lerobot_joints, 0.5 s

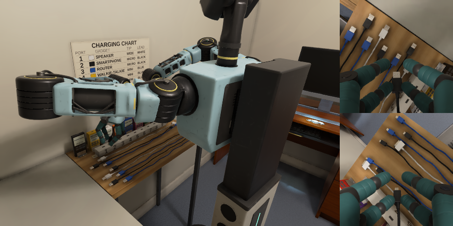R joints 106 8 -113 98 101 -95 -54, 396 -68 138, -1 -45 -89, -74 60 -30, 13, tips 19 -15 131, 19 15 131, -19 14 130, -19 -10 130. L joints 107 69 -115 136 81 -90 -73, 348 270 132, 3 21 -98, 76 63 17, 17, tips 19 17 131, 19 -16 131, -19 -12 130, -19 15 131. Torso joints 691. Base. Camera -322 557 579, 68 -60 -42, -65 -76 5
{"right_j1.pos": 105.9, "right_j2.pos": 8.1, "right_j3.pos": -113.0, "right_j4.pos": 97.9, "right_j5.pos": 101.3, "right_j6.pos": -94.7, "right_j7.pos": -53.5, "right_grip.pos": 12, "right_thumb_x.pos": 18.6, "right_thumb_y.pos": -14.7, "right_thumb_z.pos": 130.8, "right_index_x.pos": 18.6, "right_index_y.pos": 14.8, "right_index_z.pos": 131.1, "right_middle_x.pos": -18.6, "right_middle_y.pos": 13.6, "right_middle_z.pos": 130.4, "right_ring_x.pos": -18.6, "right_ring_y.pos": -10.0, "right_ring_z.pos": 129.7, "left_j1.pos": 107.3, "left_j2.pos": 69.0, "left_j3.pos": -114.8, "left_j4.pos": 136.2, "left_j5.pos": 81.0, "left_j6.pos": -90.2, "left_j7.pos": -72.6, "left_grip.pos": 15, "left_thumb_x.pos": 18.6, "left_thumb_y.pos": 16.6, "left_thumb_z.pos": 131.1, "left_index_x.pos": 18.6, "left_index_y.pos": -16.2, "left_index_z.pos": 131.3, "left_middle_x.pos": -18.6, "left_middle_y.pos": -12.0, "left_middle_z.pos": 130.1, "left_ring_x.pos": -18.6, "left_ring_y.pos": 15.1, "left_ring_z.pos": 131.1, "t1.pos": 691.0, "forward.pos": 0.0, "left.pos": 0.0, "turn_left.pos": 0.0}

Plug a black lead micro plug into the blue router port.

{"right_j1.pos": 107.9, "right_j2.pos": 7.9, "right_j3.pos": -106.1, "right_j4.pos": 100.8, "right_j5.pos": 99.6, "right_j6.pos": -84.8, "right_j7.pos": -31.9, "right_grip.pos": 12, "right_thumb_x.pos": 18.6, "right_thumb_y.pos": -14.3, "right_thumb_z.pos": 131.3, "right_index_x.pos": 18.6, "right_index_y.pos": 13.9, "right_index_z.pos": 130.7, "right_middle_x.pos": -23.1, "right_middle_y.pos": 3.5, "right_middle_z.pos": 126.4, "right_ring_x.pos": -16.6, "right_ring_y.pos": 0.0, "right_ring_z.pos": 125.6, "left_j1.pos": 111.0, "left_j2.pos": 73.4, "left_j3.pos": -108.8, "left_j4.pos": 138.2, "left_j5.pos": 84.8, "left_j6.pos": -89.4, "left_j7.pos": -56.8, "left_grip.pos": 15, "left_thumb_x.pos": 18.6, "left_thumb_y.pos": 15.9, "left_thumb_z.pos": 131.2, "left_index_x.pos": 18.6, "left_index_y.pos": -16.5, "left_index_z.pos": 131.4, "left_middle_x.pos": -18.6, "left_middle_y.pos": 0.2, "left_middle_z.pos": 124.5, "left_ring_x.pos": -18.6, "left_ring_y.pos": 2.0, "left_ring_z.pos": 125.9, "t1.pos": 692.1, "forward.pos": 0.0, "left.pos": -0.1, "turn_left.pos": 0.0}
